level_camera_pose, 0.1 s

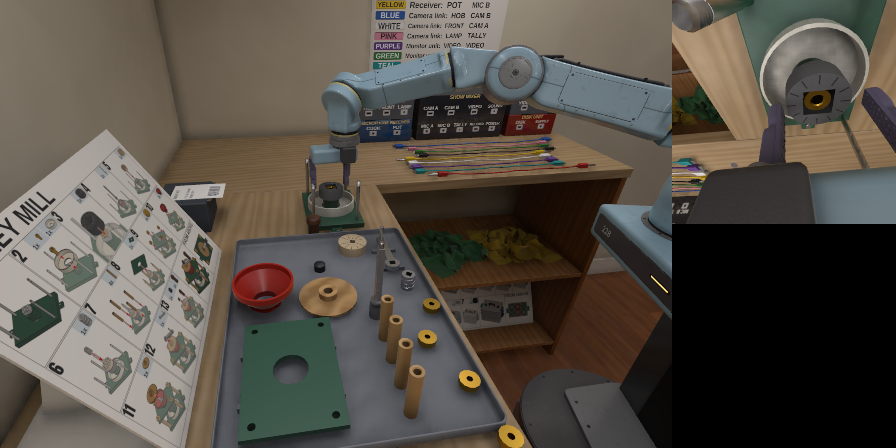R 20 371 843, 0 100 0, -97 0 -25, 67. Camera 451, 0 50 86, 100 0 0
R505593461500600500403500475067

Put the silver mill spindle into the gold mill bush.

R505583458500600500403500475027
